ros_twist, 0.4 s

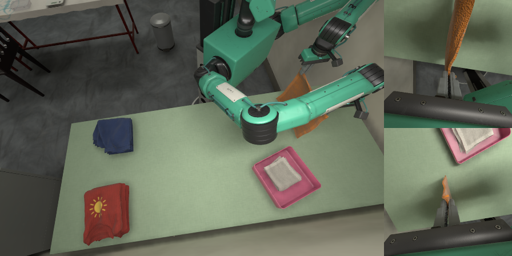R 542 -29 286, -1 -1 -100, -58 -81 1, 4. L 361 96 287, -1 1 -100, -58 -81 0, 3. Base. Camera 450 -642 947, -34 23 -91, 68 73 -6

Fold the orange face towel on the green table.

right_twist: {linear: {x: -0.032, y: -0.010, z: 0.000}, angular: {x: 0.01, y: -0.01, z: 0.02}}
right_gripper: {position: 0.000}
left_twist: {linear: {x: -0.031, y: -0.010, z: 0.001}, angular: {x: -0.02, y: -0.01, z: 0.02}}
left_gripper: {position: 0.000}
cmd_vel: {linear: {x: 0.000, y: 0.000}, angular: {z: 0.000}}
